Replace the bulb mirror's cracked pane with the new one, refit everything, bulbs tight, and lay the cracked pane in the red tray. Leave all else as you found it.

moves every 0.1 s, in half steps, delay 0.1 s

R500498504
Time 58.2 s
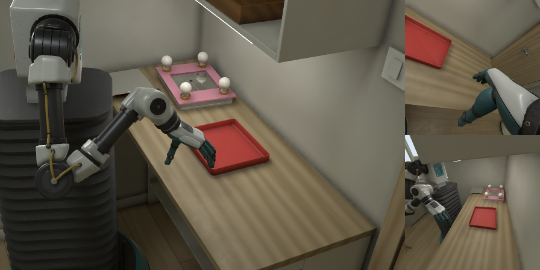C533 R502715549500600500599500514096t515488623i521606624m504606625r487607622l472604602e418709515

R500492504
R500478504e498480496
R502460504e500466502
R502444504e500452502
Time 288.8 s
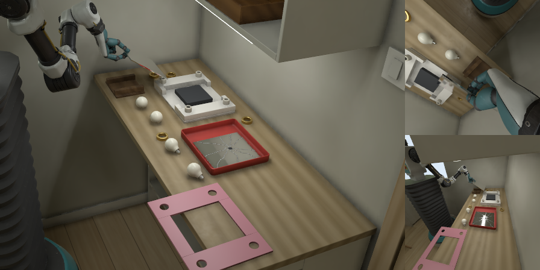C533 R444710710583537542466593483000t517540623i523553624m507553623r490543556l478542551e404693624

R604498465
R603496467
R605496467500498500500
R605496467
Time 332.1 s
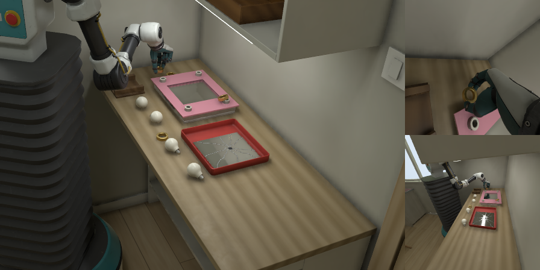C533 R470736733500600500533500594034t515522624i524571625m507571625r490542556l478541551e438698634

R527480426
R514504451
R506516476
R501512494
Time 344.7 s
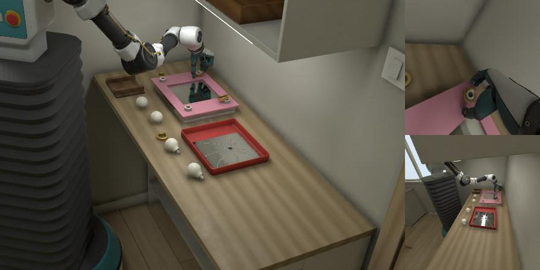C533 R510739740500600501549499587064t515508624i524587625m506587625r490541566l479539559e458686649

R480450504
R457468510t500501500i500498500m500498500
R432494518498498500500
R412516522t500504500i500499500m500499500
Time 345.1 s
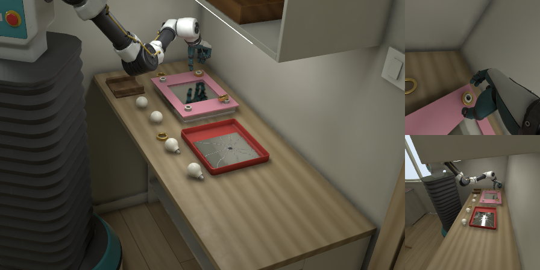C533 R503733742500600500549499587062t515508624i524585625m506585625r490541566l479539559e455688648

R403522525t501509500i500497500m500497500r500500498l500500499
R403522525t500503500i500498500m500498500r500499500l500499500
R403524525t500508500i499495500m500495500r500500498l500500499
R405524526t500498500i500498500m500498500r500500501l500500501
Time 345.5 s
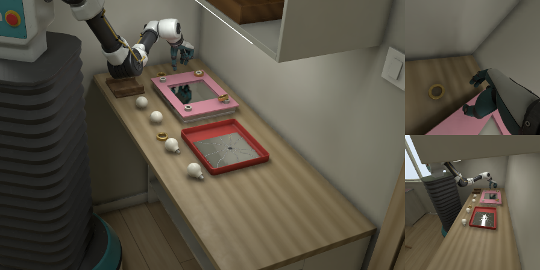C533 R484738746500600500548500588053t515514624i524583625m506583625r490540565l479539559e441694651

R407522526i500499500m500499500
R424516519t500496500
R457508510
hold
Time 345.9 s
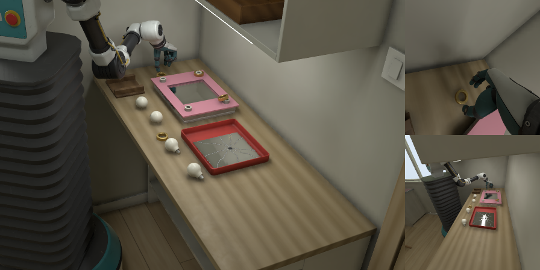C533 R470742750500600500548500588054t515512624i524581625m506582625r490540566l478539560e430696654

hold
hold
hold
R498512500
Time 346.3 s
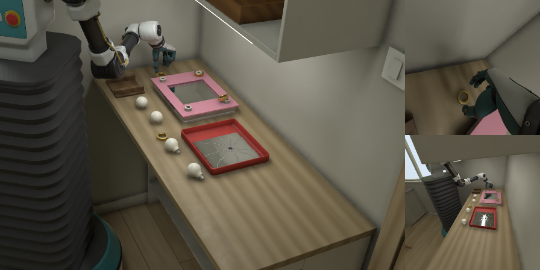C533 R470742750500600500548500588054t515512624i524581625m506582625r490540566l478539560e430696654

R496530500
R496544500
R498542500
R498526498
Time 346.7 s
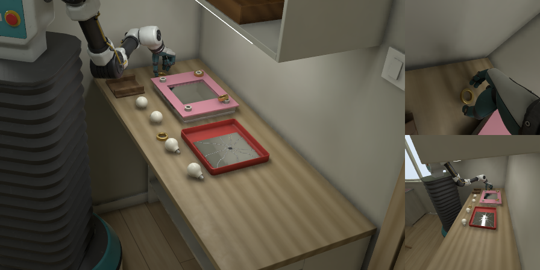C533 R470750751500600500548500588054t515512624i524581625m506582625r490540566l478539560e429696655

R498508498
hold
Rt500506500i500494500m500494500
Rt500512500i500488500m500488500
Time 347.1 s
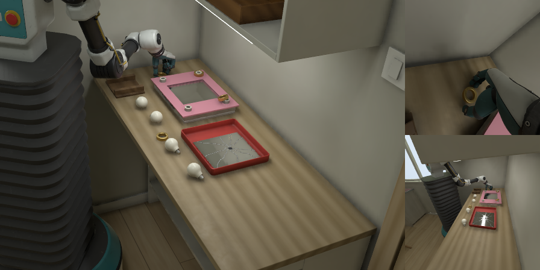C533 R470751750500600500548500588053t515513624i524581625m506581625r490540566l478539560e429696655

Rt500512500i500488500m500488500
Rt500511500i500490500m500489500
Rt500502499i500499499m500499499
Rt501510498i499498499m500497498r500500497l501500498
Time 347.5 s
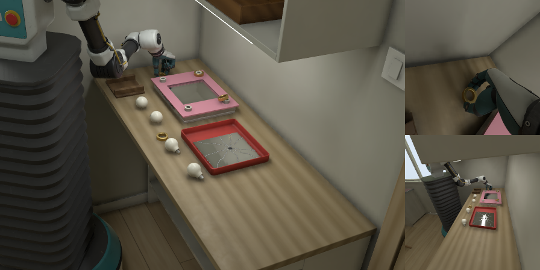C533 R470751750500600500548500588036t515520625i524571626m506571626r490540566l478539560e429696655

Rt501517496i499495498m500495497
Rl501500497
R498494500t501517496i499491498m500491497r500500497l501500497
R498484500i499490498m500490497
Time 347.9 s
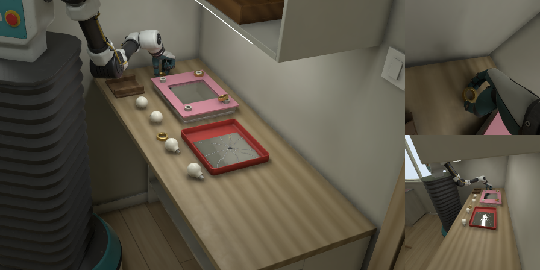C533 R470751750500600500548500588034t515522624i524572625m506572625r490540563l479539557e429696655

R498472500r500500497l500500498
R498456500r500500497l500500498
R498450498
R498462500r500501497l500501498
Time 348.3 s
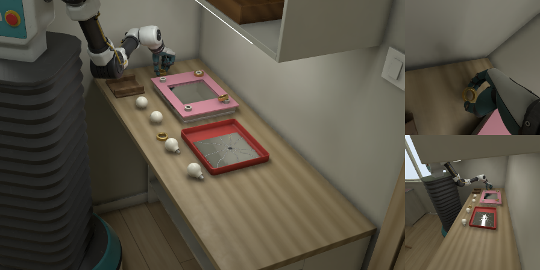C533 R470744750500600500548500588034t515522624i524571625m506572625r491540559l479539554e430696654

R498482498
hold
Ri498492498r499501498l500501498
hold
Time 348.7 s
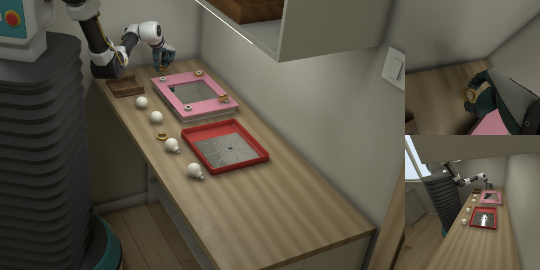C533 R470743750500600500548500588034t515522624i524571625m506571625r490541557l479540552e430696654

R502490480
R505476446m500491498r500502499l500501499
R508464416
R507460404
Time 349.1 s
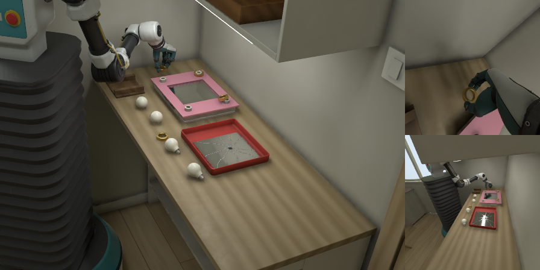C533 R471739742501600500548500588034t515522624i524571625m506572625r490543556l478542551e432698645

R509462404
R508468410500502502500
R507482426
R502504452
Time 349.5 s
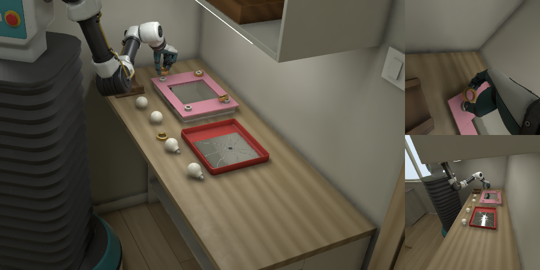C533 R473734725500600500549500587034t515522624i524571625m506572625r490543555l478542550e440698627

R500516478
R499512494
R498502500
hold
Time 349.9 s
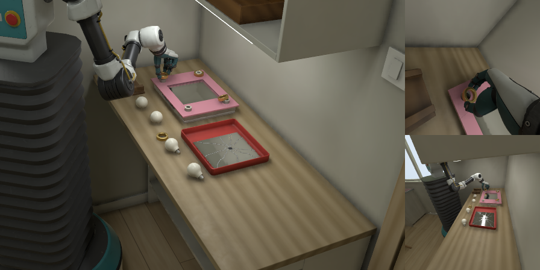C533 R474736722500600500549500587034t515522624i524571625m506572625r490543555l478542550e441697623

hold
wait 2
R498498502
R498500502
hold
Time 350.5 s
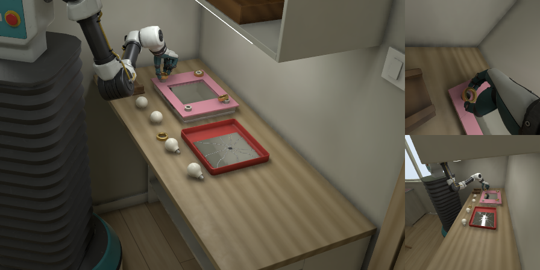C533 R474736722500600500549500587034t515522624i524571625m506572625r490543555l478542550e441697624

hold
hold
R498504500500498498500
R498512502
R498516502
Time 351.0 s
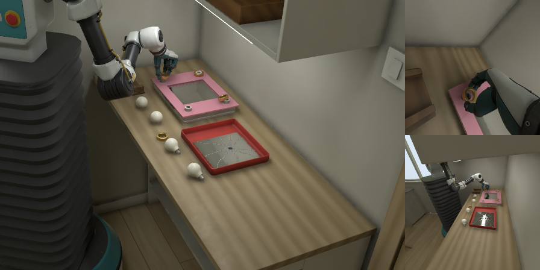C533 R474738722500600500548500588034t515522624i524571625m506572625r490543555l478542550e440698624

R500512502
R500508500
hold
R498498500
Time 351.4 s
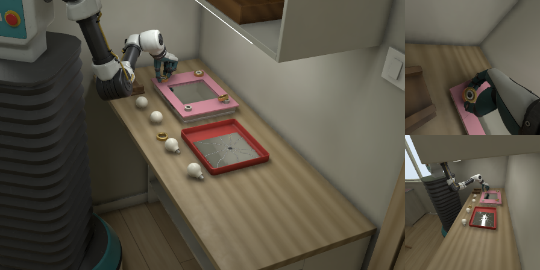C533 R474740722500600500548500588034t515522624i524571625m506571625r490543555l478542550e440698624

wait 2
R498502500
R498506500t501513497i500494499m500493498
R498506500t500504500i500498500m500498500
Rt500499500i500501500m500501500
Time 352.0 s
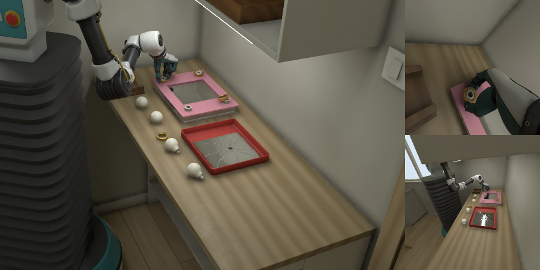C533 R474741722500600500548500588035t515521624i524571625m506572626r490543555l478542550e439698624

Rt500497500i499503500m500503500
Rt500495500i499505500m500505500
Rt500485500i500516500m500516499r500498504l500498504
Rt500488500i500513500m500513500l500499503
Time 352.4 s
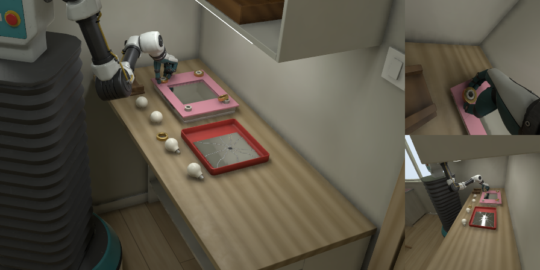C533 R474741722500600500548500588048t515515625i523578625m506578626r490543556l478541551e439698624

Rm500512499r500498507l501498506
Rt500498500i500502500m500503500l501499502
Rm500499500r500500503l501498503
Rr500500502l501499503
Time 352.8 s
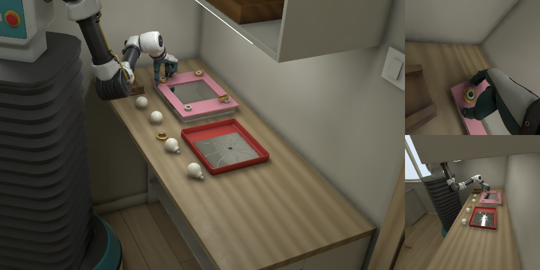C533 R474741722500600500548500588065t515507624i524587625m506588625r490541563l479539556e439698624

Rr500500502
Rl500500502
Rr500500502
Rl500501501
Rr500499501
R498486500
R498466500
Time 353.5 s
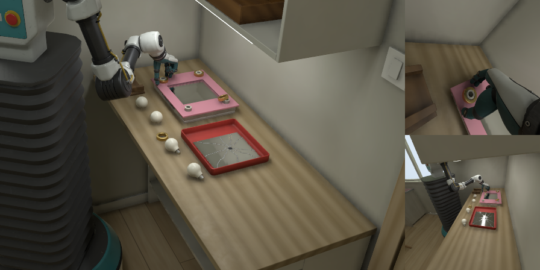C533 R474741722500600500548500588065t515507625i524587625m506587625r490540566l479539559e439698624

R507450495498500498500
R523446486497500494500
R549458472493498489500t500503500i500499500m500498500
R574476457491498485500t500507500i500496500m500496500r500501498l500500498
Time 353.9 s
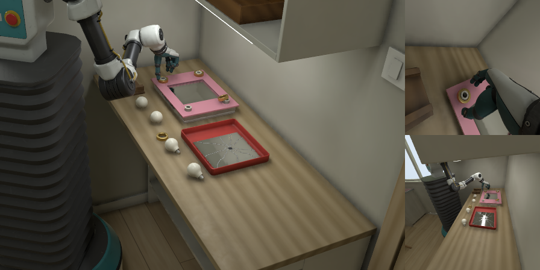C533 R477733720503600499548499588065t515507625i524587625m506587625r490540566l479539560e446695621

R593490444490498481500t500502500i500499500m500499500r500501500l500499500
R598498439488498479500t500499500m500501500r500500501
R598498441488496477500i500501500l500500501
R596498442488496477500m500501500
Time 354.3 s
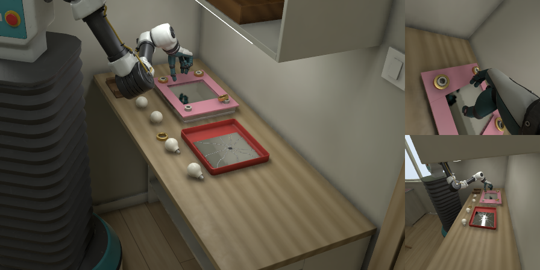C533 R495731710515599492547500588061t515510625i524585625m506585625r490540566l479538559e463684612

R598498441488498477500i500499500m500499500
R598498443488498477500m500499500
R600498441488498477500t500503500i500498500m500498500r500500499
R600498441488498477500t500501500i500499500m500499500
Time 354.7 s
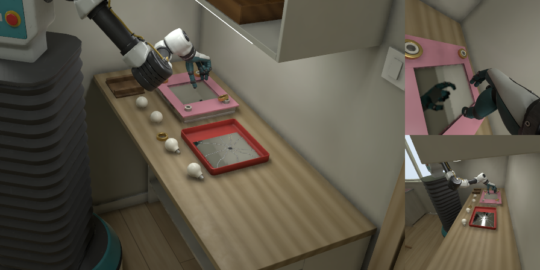C533 R515731698530594485545500589061t515509625i524585625m506585625r490540566l479539560e475670605

R576496455492498481500
R540496476t500499500
R509496493
Rr500500501
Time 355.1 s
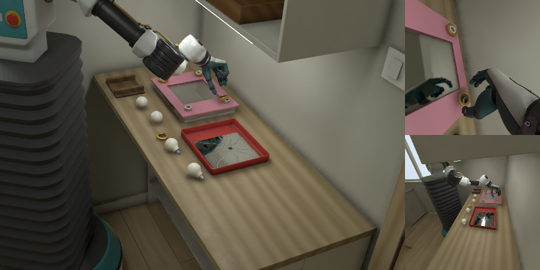C533 R528731690539590481544499590059t515510625i524584625m506584625r490540566l479539560e480663603

hold
R498500502
R504510498500500502500
R509520495
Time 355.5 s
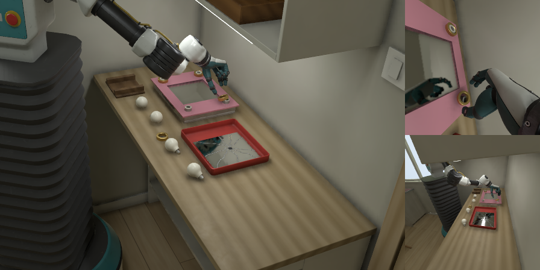C533 R528731690540590481544499590060t515509625i524584625m506584625r490540566l479539560e479664603

R513524491500500502500
R511524493500500502500
R511524493
R509522495t500505500i500494500m500494500
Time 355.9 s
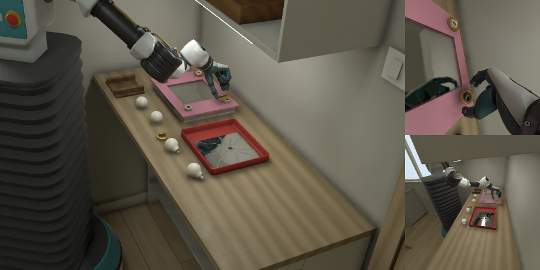C533 R531736689538591481544500590060t515509625i524584625m506584625r490540566l479539560e477667604

R504512498t500511500i500488500m500488500
Rt500511500i500488500m500488500
R498498502t500511500i500488500m500488500
Rt500510500i500495500m500495500
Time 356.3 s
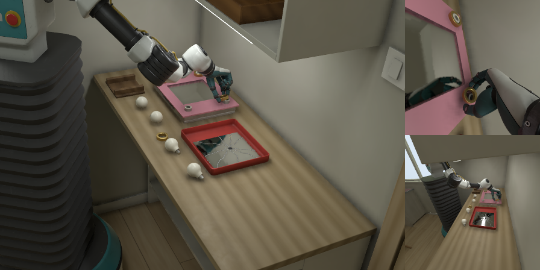C533 R532739688538591481544500590039t515519625i524573625m506573625r490540566l479539560e475669604

Rt500501499i500499499m500499499
Rt501508498i499497499m500497498r500500498l500500499
Rt502514496i499493498m500493497r500500497l501500497
R498496500t502517496i499492498m500492497
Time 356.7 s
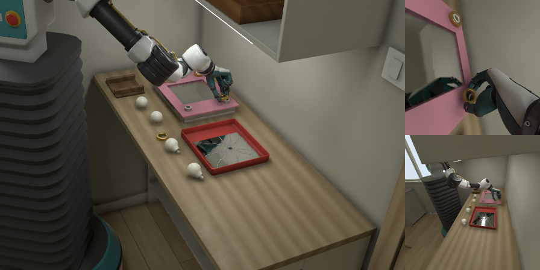C533 R532739688538591481544500590036t515520624i524571625m506571625r490540566l479539559e475669604

R496486502t501517496i499490498m500491497r500500497
R496478502502500502500m500491498r500500497l501500497
R502478500507500513500
R511484495512500525500r500500497
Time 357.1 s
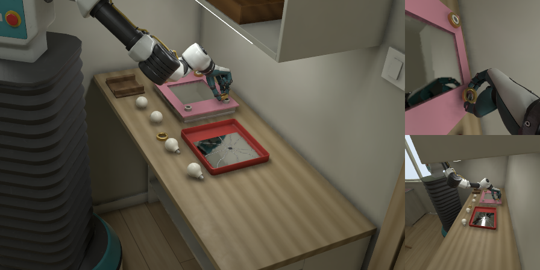C533 R531737688537591482544500590034t515521624i524571625m506571625r491540562l479539555e478665603

R517488491517500536500r500500497l500500498
R519490488518500540500
R519490490519500536500
R515490491515500532500r499501498l500501498
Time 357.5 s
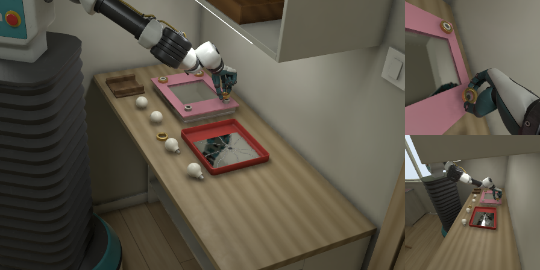C533 R534736687515599492544501590034t515521624i524571625m506571625r491540559l479539553e487649604

R511490493514500525500
R507492495509500515500
hold
Rr500502499l500501499
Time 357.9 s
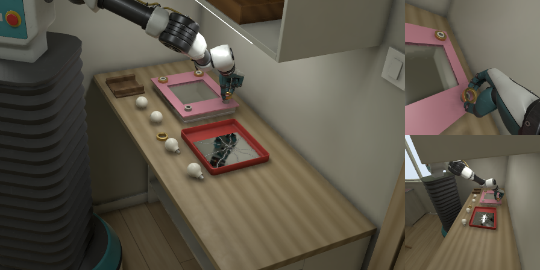C533 R536736686500600500544500590034t515521624i524570625m506571625r490540557l479540552e490643606

hold
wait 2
R494494499
R492494499
hold
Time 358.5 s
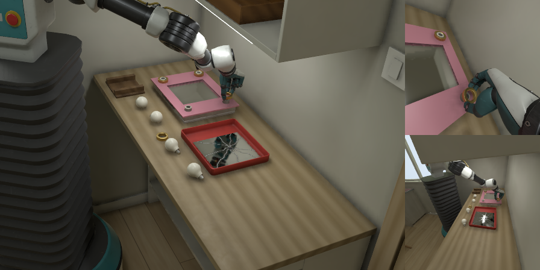C533 R536735686500600500544500590034t515521624i524570625m506571625r490542556l478541551e490643606

R492494497
hold
hold
R496496500
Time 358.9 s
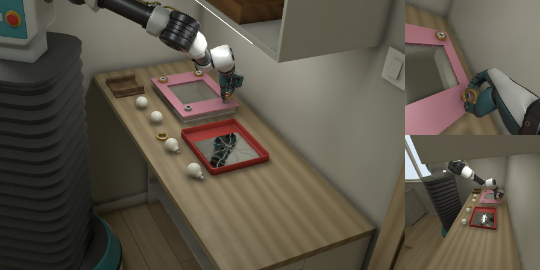C533 R536735686500600500544500590034t515521624i524570625m506571625r490542556l478541551e490642606

R500504500
R500514502
R496520502
R494518501
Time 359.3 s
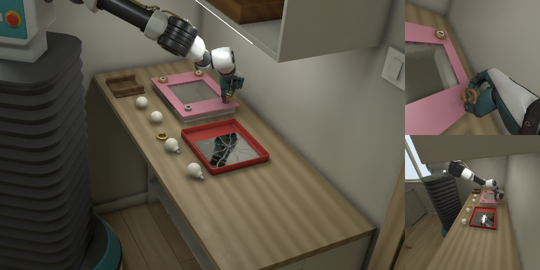C533 R536738686500600500544500590034t515521624i524570625m506571625r490542556l478541551e488649606

R496508500
hold
hold
R496500500
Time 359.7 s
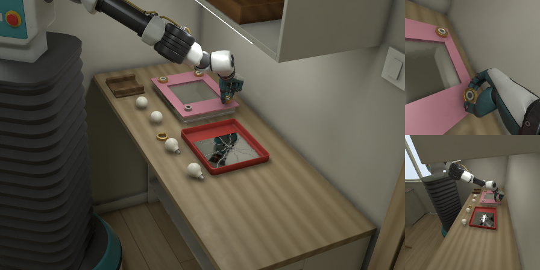C533 R536740686500600500544500590034t515521624i524570625m506571625r490542556l478541551e487652606

R496506500500500502500t501512498i499493499m500493498
Rt500504500i500498500m500498500
Rt500499500i500501500m500501500
Rt500497500i500503500m500503500
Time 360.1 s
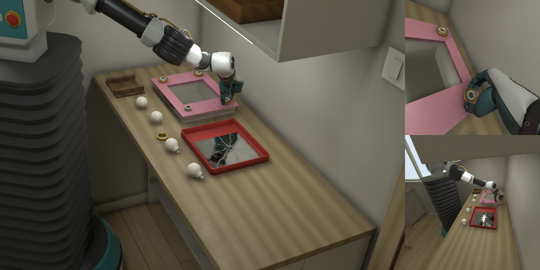C533 R536741686499600500544500590037t515520624i524571626m506571626r490542556l478541551e486653606

Rt500496500i500505500m500505500
Rt500486500i500516500m500517500r500500503l500500503
R496496502t500489500i500513500m500514500r500499504l500499503
Rr500498507l501498506
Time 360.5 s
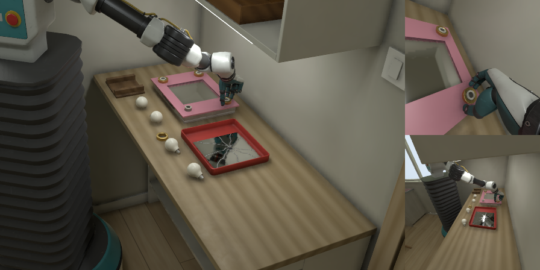C533 R536741686499600500544500590061t515509624i524584626m507585626r490542559l478541553e486653606

Rl500499504
R496496500r500500504l500500503
Rm500499500r500500502l500500502
Rr500500502
Rl500500502
